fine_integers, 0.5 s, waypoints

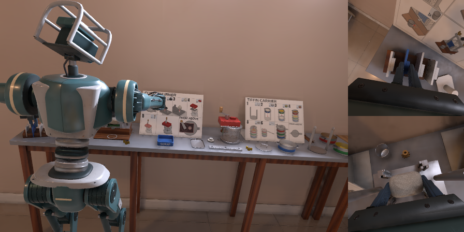R 538 -50 88, 48 1 -88, 2 -100 0, 77. L 419 412 69, 32 11 -94, 32 -95 0, 13. Base. Camera -921 -374 690, 94 -4 -35, -1 -100 8
53839,-4975,8776,-30394,-228,-7730,7671,41920,41154,6935,-30032,-4933,-5265,1320,0,0,0

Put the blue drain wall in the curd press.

53827,-4983,8772,-30321,-209,-7825,9171,41917,41148,6930,-30023,-4932,-5281,758,0,-16,0
